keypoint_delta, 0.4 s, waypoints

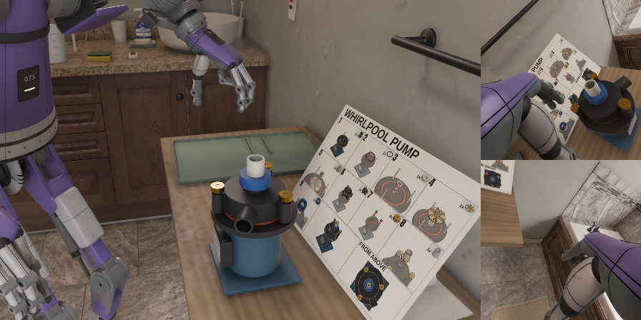R -287 374 400, 0 100 0, 89 0 -45, 96, tips 15 -12 123, 21 106 124, 4 106 125, -13 107 122. L -38 275 793, 0 100 0, -95 0 32, 80, tips 15 1 125, 24 -94 126, 6 -94 125, -10 -41 66. Base. Camera 596, 0 45 89, 100 -1 0

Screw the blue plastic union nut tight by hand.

R500500500 L498504503498499496501499505t500500500i500500500m500500500r500500500 B500500500
